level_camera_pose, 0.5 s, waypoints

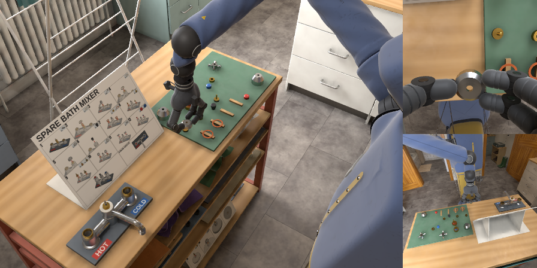R -59 1062 1005, 1 100 0, 66 -1 75, 26, tips 0 -26 158, 15 23 160, -15 22 160. Base. Camera 1192, -1 74 67, 100 1 0
R485766501501600500566499575026t500500500i500500500m500500500 B500500500

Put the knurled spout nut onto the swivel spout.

R458760466500600500516500599011t500516492i500485493m500485492
